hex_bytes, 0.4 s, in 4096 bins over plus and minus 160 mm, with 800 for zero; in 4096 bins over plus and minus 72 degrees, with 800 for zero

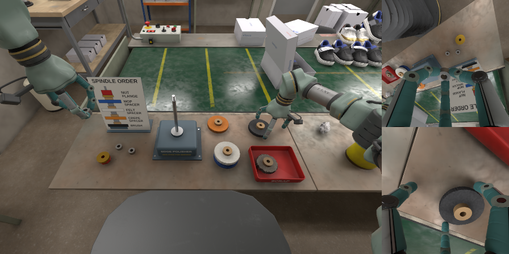R 357 579 486, 0 100 0, -100 0 -1, 122, tips 0 -69 147, 60 34 146, -60 34 146. L -293 321 327, 17 99 0, -99 17 -1, 19, tips 0 17 145, 17 -10 145, -14 -8 144. Base. Head 0 50. Camera 1384, 0 77 64, 100 0 0

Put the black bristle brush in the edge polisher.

8047F980880080080024D800800800800800800800800800800800800800800800F8F800800800800800800800800800800800800800800
